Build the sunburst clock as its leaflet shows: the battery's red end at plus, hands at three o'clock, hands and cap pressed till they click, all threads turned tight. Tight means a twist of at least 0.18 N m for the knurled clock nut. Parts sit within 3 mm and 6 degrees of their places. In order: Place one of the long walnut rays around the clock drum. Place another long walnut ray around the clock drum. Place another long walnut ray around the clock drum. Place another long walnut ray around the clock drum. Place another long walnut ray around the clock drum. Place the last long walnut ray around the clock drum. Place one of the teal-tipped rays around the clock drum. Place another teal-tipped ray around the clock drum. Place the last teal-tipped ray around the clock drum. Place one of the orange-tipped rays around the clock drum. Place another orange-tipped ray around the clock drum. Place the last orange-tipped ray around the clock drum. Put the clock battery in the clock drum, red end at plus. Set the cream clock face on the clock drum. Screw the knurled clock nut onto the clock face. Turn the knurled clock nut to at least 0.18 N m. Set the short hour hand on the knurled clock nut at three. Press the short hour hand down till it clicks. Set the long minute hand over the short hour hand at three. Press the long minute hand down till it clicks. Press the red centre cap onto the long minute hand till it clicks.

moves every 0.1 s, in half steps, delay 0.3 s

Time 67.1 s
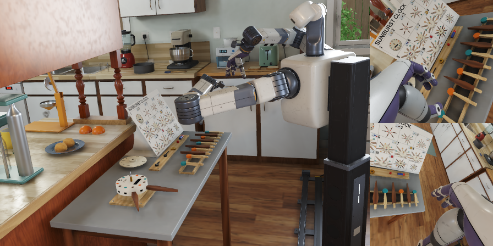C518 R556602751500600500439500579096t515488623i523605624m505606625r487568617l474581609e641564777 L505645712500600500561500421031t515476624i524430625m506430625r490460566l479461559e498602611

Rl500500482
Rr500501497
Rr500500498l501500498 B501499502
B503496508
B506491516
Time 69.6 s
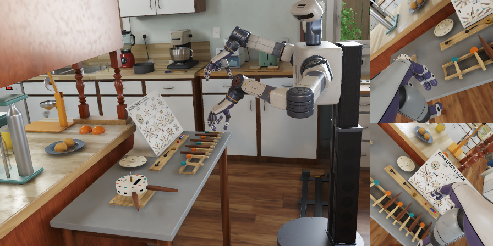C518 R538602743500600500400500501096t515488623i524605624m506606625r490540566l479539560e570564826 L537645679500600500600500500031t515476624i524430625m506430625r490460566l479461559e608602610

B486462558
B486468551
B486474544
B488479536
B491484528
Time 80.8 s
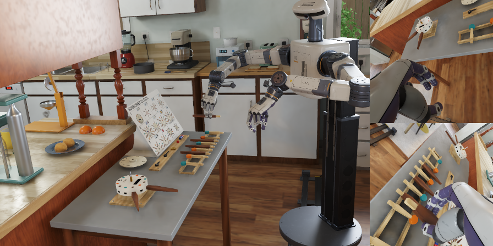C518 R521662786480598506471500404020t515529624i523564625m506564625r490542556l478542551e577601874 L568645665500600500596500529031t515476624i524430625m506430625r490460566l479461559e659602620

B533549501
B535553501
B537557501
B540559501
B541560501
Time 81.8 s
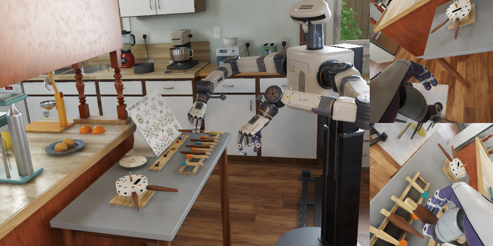C518 R501663718480598506472500404020t515529624i523564625m506564625r490542556l478542551e556601808 L549645597500600500595500530031t515476624i524430625m506430625r490460566l479461559e641602556

B535551501
B531546501
B528540501
B525535501
B520530501
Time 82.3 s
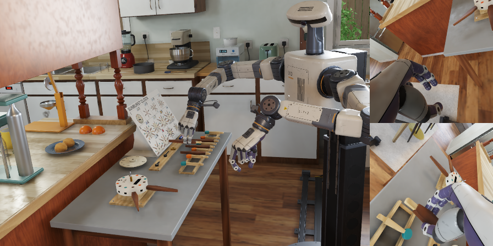C518 R491663687480598506472500404020t515529624i523564625m506564625r490542556l478542551e546601775 L540645566500600500595500531031t515476624i524430625m506430625r490460566l479461559e631602523

B516524500
B511516500
B506509500
hold
hold
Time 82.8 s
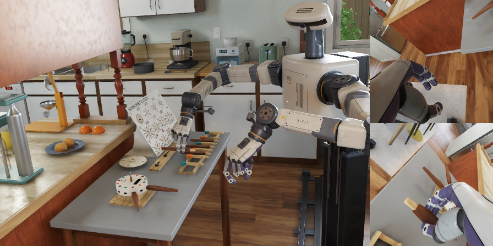C518 R486663668480598506473500404020t515529624i523564625m506564625r490542556l478542551e541601758 L534645547500600500595500531031t515476624i524430625m506430625r490460566l479461559e626602506

hold
hold
hold
hold
hold
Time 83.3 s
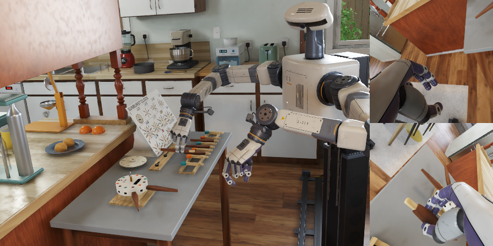C518 R485663667480598506473500404020t515529624i523564625m506564625r490542556l478542551e540601757 L534645546500600500595500531031t515476624i524430625m506430625r490460566l479461559e626602506

hold
R478500499500510500500
R452500499500524500500
R418500497500542500500
R390500497500556500500
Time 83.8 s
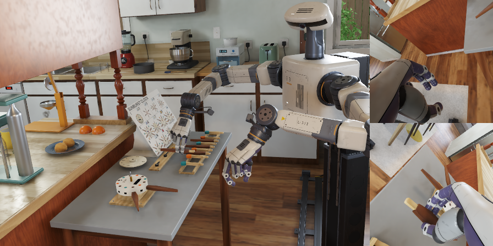C518 R485663667480598506472500404020t515529624i523564625m506564625r490542556l478542551e540602757 L534645546500600500595500531031t515476624i524430625m506430625r490460566l479461559e626602506

R372500496500564500500
R364500498500568500500e443508419
R364498498500570502500e442504407
R366502498502568502500e443506393
R377520495502562502500e451516383
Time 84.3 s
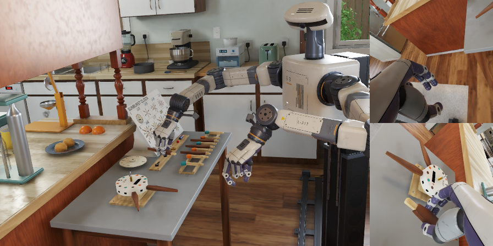C518 R457663667487598514430501429020t515529624i523564625m506564625r490542556l478542551e529604743 L534645546500600500595500531031t515476624i524430625m506430625r490460566l479461559e626602506

R388542497500556502500e458524374
R420572499500540502500e475532391
R450596501502526502500
R478590501502512502500
R494568500
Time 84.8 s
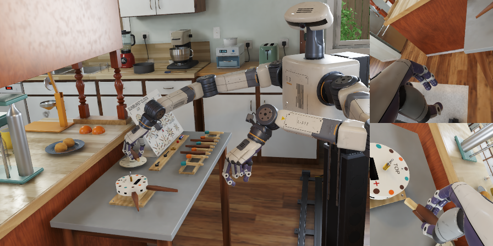C518 R428671666496598519404501472020t515529624i523564625m506564625r490542556l478542551e518609714 L534645546500600500595500531031t515476624i524430625m506430625r490460566l479461559e626602506

R498534500
R500512500
R500502500500500502500
hold
hold
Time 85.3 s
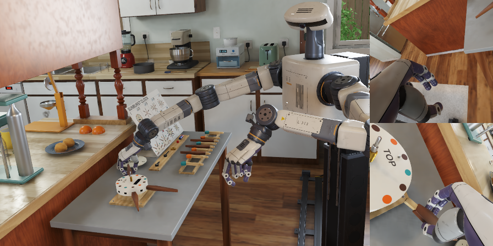C518 R425685666497598520403501478020t515529624i523564625m506564625r490542556l478542551e518616704 L534645546500600500595500531031t515476624i524430625m506430625r490460566l479461559e626602506

R500500498
R498498494500498502500
R497496488498496502500
R499498486
R503500488t501518495m500493498r500501500
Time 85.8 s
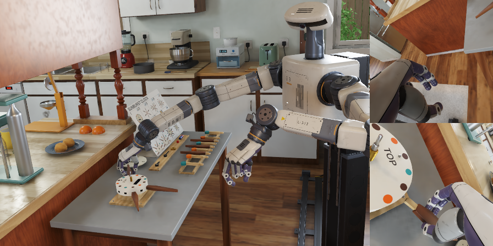C518 R425685666495598520403500477020t515529624i523564625m506564625r490542556l478542551e518616705 L534645546500600500595500531031t515476624i524430625m506430625r490460566l479461559e626602506

R503500488
R503500490
R501500488
R501500490
R503500490
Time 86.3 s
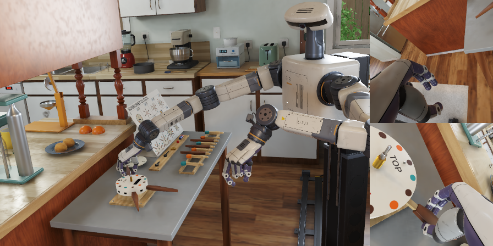C518 R425685662495598519403499476020t514529624i523564625m506564625r490543556l478542551e518616703 L534645546500600500595500531031t515476624i524430625m506430625r490460566l479461559e626602506

R503500490
R503500488
R503500488
R503500488500498500500
R501500488
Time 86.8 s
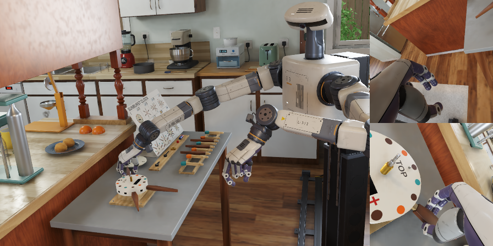C518 R426685660495598519403499476020t514529624i523564625m506564625r490543556l478542551e518616702 L534645546500600500595500531031t515476624i524430625m506430625r490460566l479461559e626602506

R501500488
R501500488
R502500492
hold
hold
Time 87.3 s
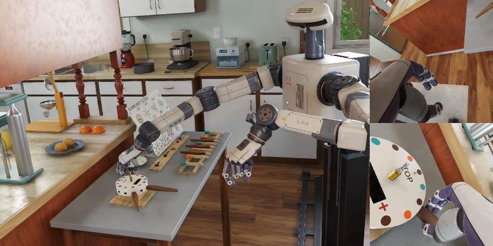C518 R426685657495598519403499475020t514529624i523564625m506564625r490543556l478542551e518616700 L534645546500600500595500531031t515476624i524430625m506430625r490460566l479461559e626602506

R502500500500502500500
R504500500500506500500
hold
Rt503517495m500492497
hold
hold
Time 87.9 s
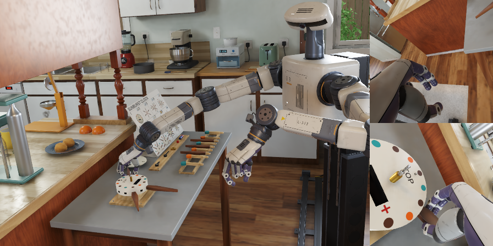C518 R427685657495598519402499478020t514530624i523564625m506565625r490543556l478542551e518616700 L534645546500600500595500531031t515476624i524430625m506430625r490460566l479461559e626602506

Rt501509498i500495499m500496499
Rt499500500i500499500m499500500
Rt500498500i500502500m500502500
Rt500496500i500504500m500504500
Rt500495500i500506500m501506500r500499502l500499501
Rt501496500r500497503l500499504
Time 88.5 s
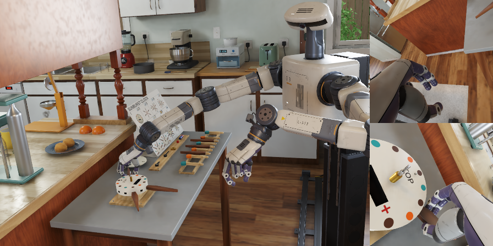C518 R427685656495598519402499478023t514528625i524565626m505566626r490543556l478542551e518616700 L534645546500600500595500531031t515476624i524430625m506430625r490460566l479461559e626602506

Ri500502500m500502500r500498506l500499503
Rl501499505
R500490500r500500503l501499504
R500470500r500500502l501499504
R502440504r500500502e492468527
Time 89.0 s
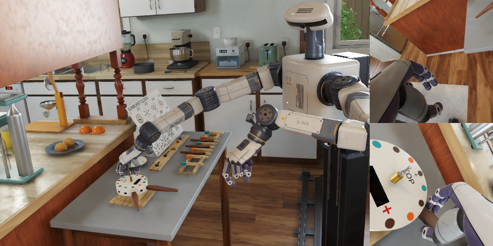C518 R427685656495598519402499478033t515523625i524571626m506571626r490540560l478540554e518616700 L534645546500600500595500531031t515476624i524430625m506430625r490460566l479461559e626602506

R507412514500498498500r500500502e493452547
R522406531498492498500r500500502l500500501e499452578
R543420555498484498500r500500502e515464613
R561450580496480498500e532474636
R572476596496476498500
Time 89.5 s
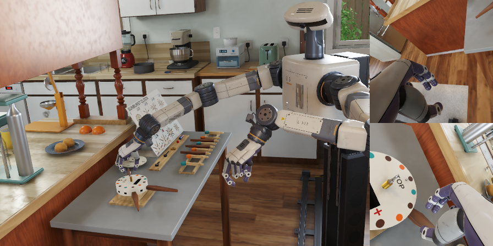C518 R429669659495598518403500476033t515523625i524570626m506571626r490540565l479539559e517608710 L534645546500600500595500531031t515476624i524430625m506430625r490460566l479461559e626602505

R580494603496474496500
R582498603494472496500
R582500603494472496500
R583502605496472496500
R580502603496472494500
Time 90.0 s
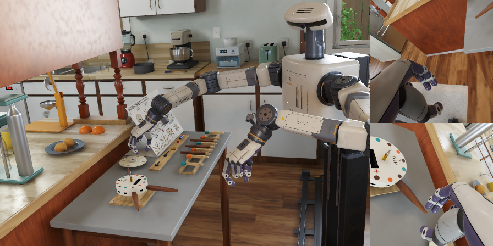C518 R446662682492599514410499456033t515523625i524570626m506571626r490540566l478539559e530604744 L534645546500600500595500531031t515476624i524430625m506430625r490460566l479461559e626602506

R581500605496472494500
R580500603496474494500
R580502603496474496500
R581502605496472496500
R578500603496472494500
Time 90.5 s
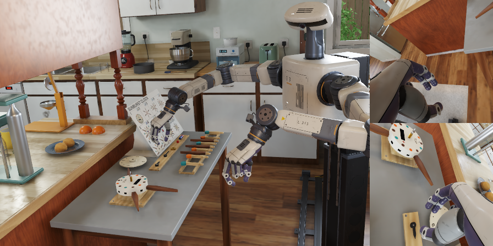C518 R467662708493599509423500436033t515523625i524570626m506571626r490540566l478539559e553599768 L534645546500600500595500531031t515476624i524430625m506430625r490460566l479461559e626602506

R579500605496472494500
R578500603496474494500
R581502605496472494500e575476521
R578500603498472496500e567484516
R578500603498474496500
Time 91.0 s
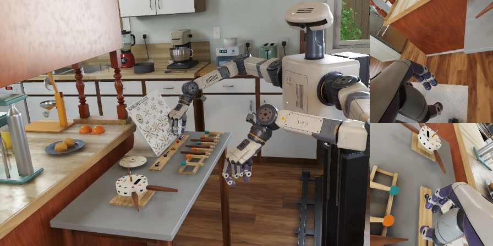C518 R485662731494600504439500421033t515523625i524570626m506571626r490540566l478539560e576590779 L534645546500600500595500531031t515476624i524430625m506430625r490460566l479461559e626602506

R579500605498474494500
R576512600498474494500
R570528594498474494500
R559554579500480494500
R541580556500486496500
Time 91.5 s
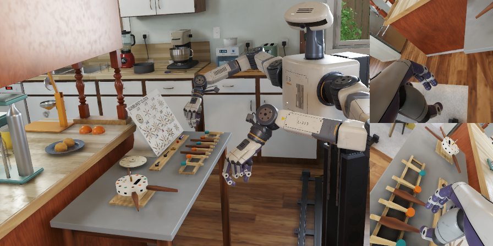C518 R506662757497600501459500409033t515523625i524570626m506571626r490540566l478539559e591586781 L534645546500600500595500531031t515476624i524430625m506430625r490460566l479461559e626602505

R524586531500492498500
R509570513
R502544504
hold
R502504500
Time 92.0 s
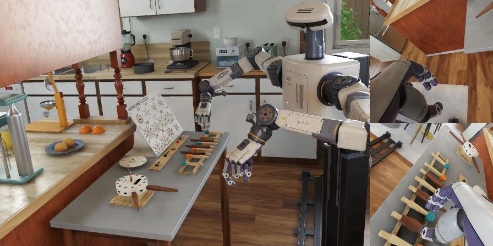C518 R517678772500600499472499404033t515523625i524570626m506571626r490540566l478539560e587589781 L534645546500600500595500531031t515476624i524430625m506430625r490460566l479461559e626602506

hold
hold
R498512500
R496524500
R496536500
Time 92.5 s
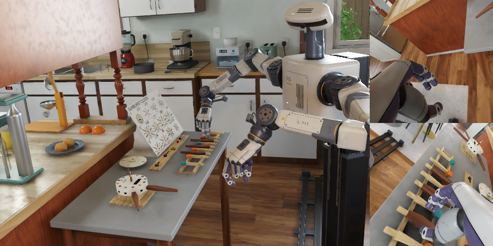C518 R517682772500600500472500404033t515523625i524570626m506571626r490540566l478539560e585589781 L534645546500600500595500531031t515476624i524430625m506430625r490460566l479461559e626602506

R498538500
R500534500
R500526500502500500500
R500516500
hold
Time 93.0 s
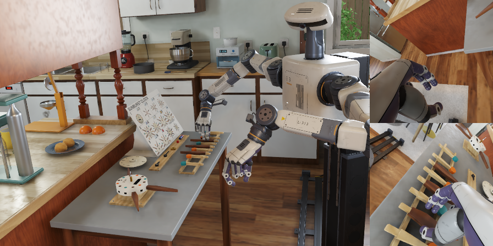C518 R517689772500600500472500404033t515523625i524570626m506571626r490540566l478539560e580592780 L534645546500600500595500531031t515476624i524430625m506430625r490460566l479461559e626602506

Rm501501500
hold
hold
Rt500506500i500494500m500496501
hold
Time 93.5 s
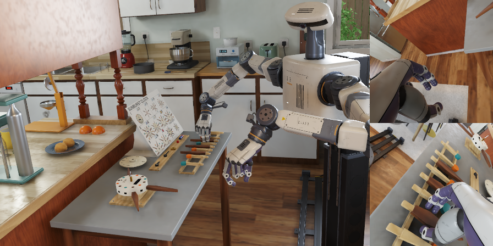C518 R516691772500600500471500404032t515523625i524570626m506569625r490540566l478539560e579592780 L534645546500600500595500531031t515476624i524430625m506430625r490460566l479461559e626602506

Rt500506500i500494500m500496501
Rt500505500i500495500m500495500
Rt500507498i499496499m500497498r500500499
Rt501514496i499493498m500494497r500500497l501500497
Rt502519494i498491497m499492496
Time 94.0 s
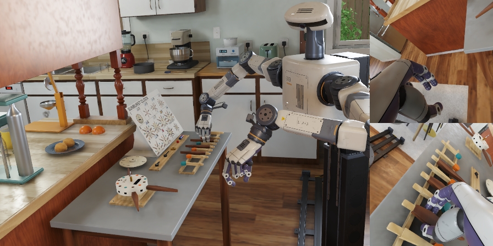C518 R517692773500600500472500404023t515528625i524565626m506566626r490540566l478539560e579592780 L534645546500600500595500531031t515476624i524430625m506430625r490460566l479461559e626602506

Rt502518494r500500497
R500488500t502519494i499489497m499491497r500500497l501500497
R500468500
R500436498r500500497
R498404496498502500500r500501497l500500498
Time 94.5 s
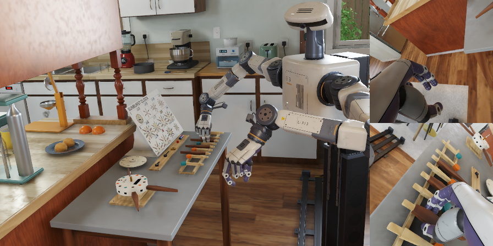C518 R517692773501600501471501404020t515530624i523564626m506564625r490540562l479539556e579592780 L534645546500600500595500531031t515476624i524430625m506430625r490460566l479461559e626602506

R491390483500508500500
R480396461500520500500e552480505
R466422434500534500500r500501498l500501498e536484502
R450450407500548500500e520488501
R443478391500556500500
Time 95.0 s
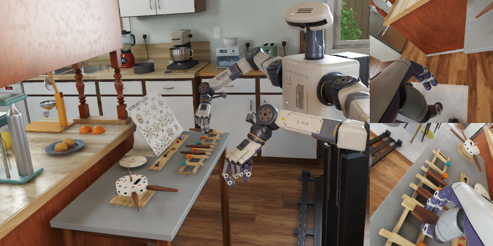C518 R515669769500600501465501406020t515530624i524564626m506564625r490541558l479539553e592586782 L534645546500600500595500531031t515476624i524430625m506430625r490460566l479461559e626602506

R441490387500558500500r499501499l500501499
R448502395500554500500
R452502407498548502500
R459502416498542502500
R461500420498542500500
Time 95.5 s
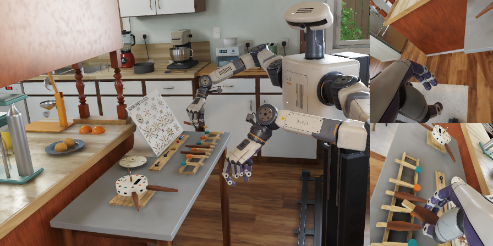C518 R502662743501600502427502431020t515530624i524564626m506564625r490542556l478541551e590583781 L534645546500600500595500531031t515476624i524430625m506430625r490460566l479461559e626602506

R459500420500542500500
R457502418500544502500
R452502411500548502500
R444500397502554502500
R437498388502560502500
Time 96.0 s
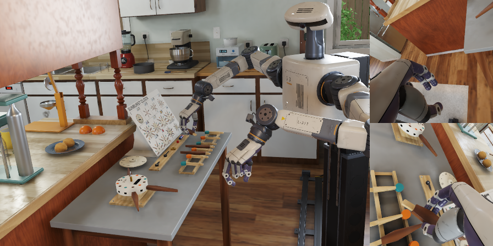C518 R492663724501600501409501458020t515530624i524564626m506564625r490542556l478541551e576589779 L534645546500600500595500531031t515476624i524430625m506430625r490460566l479461559e626602506

R437500382500564502500
R437500382500564500500
R439500382502562500500
R441502383502562500500
R441502381502562500500i498489496r500501499l500501500
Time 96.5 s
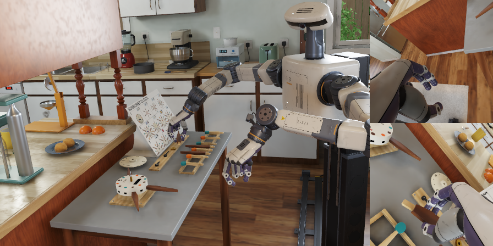C518 R476663694501600500401501513020t515530624i524564626m506564625r490542556l478541551e546608761 L534645546500600500595500531031t515476624i524430625m506430625r490460566l479461559e626602506

R441512385502560500500e416528335
R445532391502556498500
R457558412502546498500
R472586442502530500500
R486596471502516502500
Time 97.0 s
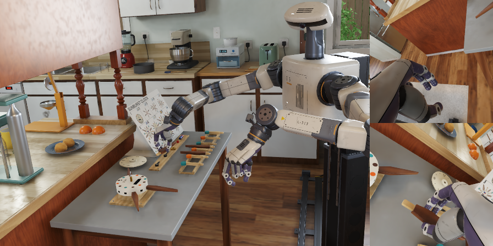C518 R461665664501600500421501561020t515529624i524564625m506564625r490543556l478542551e523619721 L534645546500600500595500531031t515476624i524430625m506430625r490460566l479461559e626602506

R494580492
R498552500500502500500
hold
R502506500
hold
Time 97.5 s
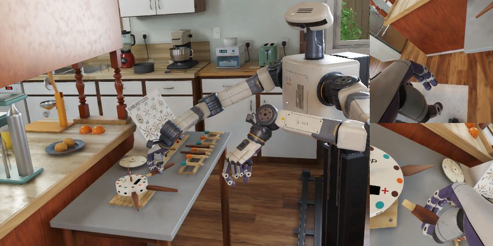C518 R457684656501600501431500573020t515529624i524564625m506564625r490543556l478542551e522627705 L534645546500600500595500531031t515476624i524430625m506430625r490460566l479461559e626602506

hold
hold
hold
R498500500498498502500
R496502496496496506500
R494502494494496508500
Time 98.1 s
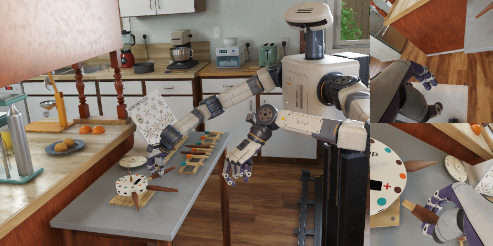C518 R458685656502600501431500573020t515529624i524564625m506564625r490543556l478542551e523627705 L534645546500600500595500531031t515476624i524430625m506430625r490460566l479461559e626602506

R492500493496498506500
R492500493
R492500493
R492500493
R492500493e495490488
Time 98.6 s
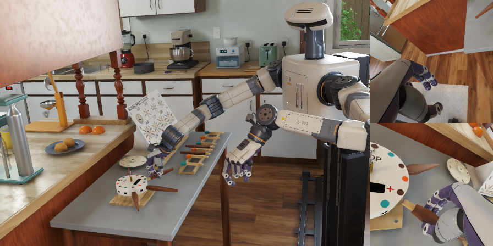C518 R456685654497600498430499571020t515529624i524564625m506564625r490543556l478542551e523628705 L534645546500600500595500531031t515476624i524430625m506430625r490460566l479461559e626602506

R492500493
R491500491
R491502491
R491500491
R492500493
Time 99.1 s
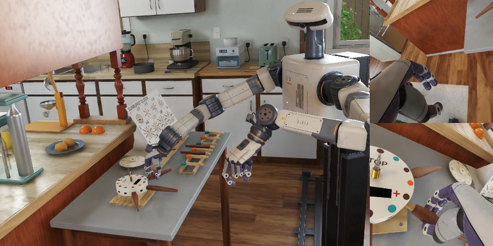C518 R453685652497600498430499571020t515529624i524564625m506564625r490543556l478542551e522626702 L534645546500600500595500531031t515476624i524430625m506430625r490460566l479461559e626602506

R492500493
R492500494500498500500
R492500493
R492500494
hold
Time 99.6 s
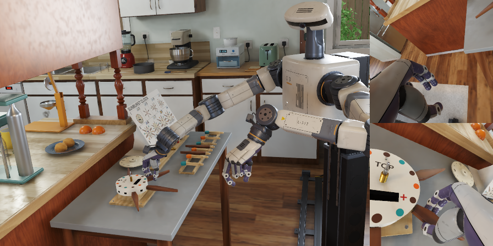C518 R451685650497600498429499571020t515529624i524564625m506564625r490543556l478542551e522626699 L534645546500600500595500531031t515476624i524430625m506430625r490460566l479461559e626602506

hold
hold
R500500496500504500500
R502500496500506500500
hold
R500500496500502500500
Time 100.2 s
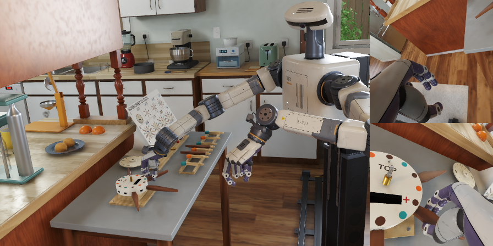C518 R450685650497600498430499572020t514530624i524564625m506564625r490543556l478542551e522626697 L534645546500600500595500531031t515476624i524430625m506430625r490460566l479461559e626602506

Rt504519494i498488496m500492497
hold
hold
Rt502510498i499494499m500496499
Rt499500500i501500500m499500500
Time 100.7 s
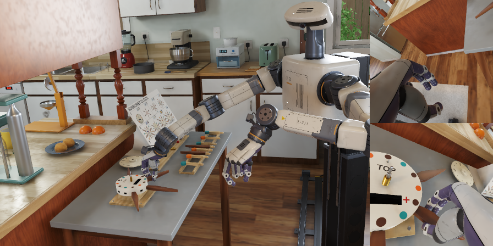C518 R451685649497600498432499573020t514529624i524564625m506564625r490543556l478542551e522626696 L534645546500600500595500531031t515476624i524430625m506430625r490460566l479461559e626602506

Rt500498500i500502500m500502500
Rt500496500i500504500m500504500
Rt501495500i499505500m501506500r500499502l500499501
Rr501497503l501498505
R500500502m500502500r500498506l500499503
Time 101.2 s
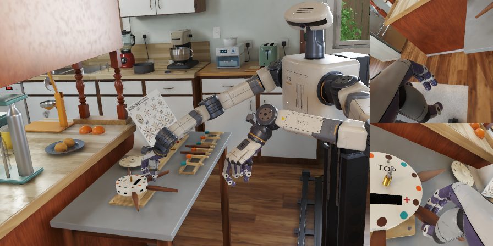C518 R451685649497600498431499573025t514527624i524566626m506567626r490543556l478542551e522626696 L534645546500600500595500531031t515476624i524430625m506430625r490460566l479461559e626602505

Rr500499504l501498505
R500490502r500500503l501499504
R500472500r500500502
R504442502500498500500r500500502
R510414505500494500500r500500502l500500502
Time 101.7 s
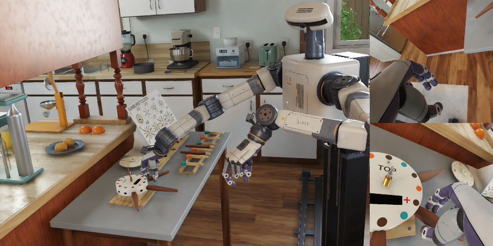C518 R451684649497600498431499573033t515523625i523570626m506571626r490540562l479539557e522626696 L534645546500600500595500531031t515476624i524430625m506430625r490460566l479461559e626602506

R527398516500480500500r500500502e490462567
R548400531500464498500r500500502e498462600
R573414546502446498500r500500502e514468629
R589436555502434498500e533474642
R600452560502426498500e549472647
